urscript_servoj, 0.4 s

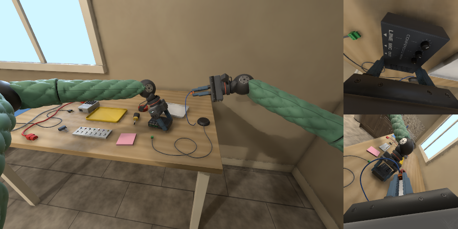R joints 76 38 -69 101 130 -43 76, 787 61 195, -4 97 -26, 57 23 79, 11. L joints 98 54 -102 108 115 -62 -51, 741 185 26, -6 -50 -86, 99 -12 0, 75. Torso joints 505. Camera 151 23 466, 82 20 -53, 23 -97 0
servoj([1.3346, 0.6551, -1.2105, 1.7577, 2.2772, -0.7442, 1.3212]) # right
rq_move(229) # right
servoj([1.7078, 0.9465, -1.7858, 1.8794, 2.0157, -1.0830, -0.8908]) # left
rq_move(82) # left
set_torso([0.505])

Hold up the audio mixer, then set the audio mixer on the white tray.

servoj([1.3078, 0.7270, -1.2298, 1.8444, 2.3240, -0.5250, 1.5566]) # right
rq_move(255) # right
servoj([1.8074, 0.8869, -1.7871, 1.8562, 1.9688, -1.0442, -0.5750]) # left
rq_move(105) # left
set_torso([0.506])
